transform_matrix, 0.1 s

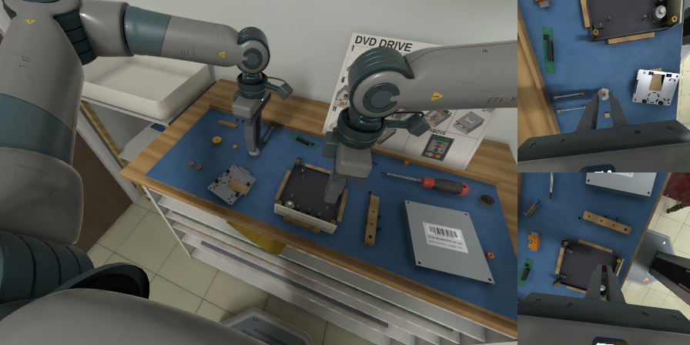R 449 -5 97, 0 -1 -100, -99 -16 0, 10. L 570 234 55, 0 0 -100, -100 1 0, 24. Camera 127 32 511, 59 25 -77, 39 -92 0
right matrix: 0.165 -0.986 0.000 0.449 -0.986 -0.165 -0.008 -0.005 0.008 0.001 -1.000 0.097; gripper: 0.010
left matrix: -0.011 -1.000 -0.003 0.570 -1.000 0.011 -0.001 0.234 0.001 0.003 -1.000 0.055; gripper: 0.024

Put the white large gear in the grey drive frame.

right matrix: -0.009 -1.000 -0.005 0.430 -1.000 0.009 0.000 0.029 0.000 0.005 -1.000 0.074; gripper: 0.000
left matrix: -0.011 -1.000 0.003 0.571 -1.000 0.011 0.002 0.235 -0.002 -0.003 -1.000 0.049
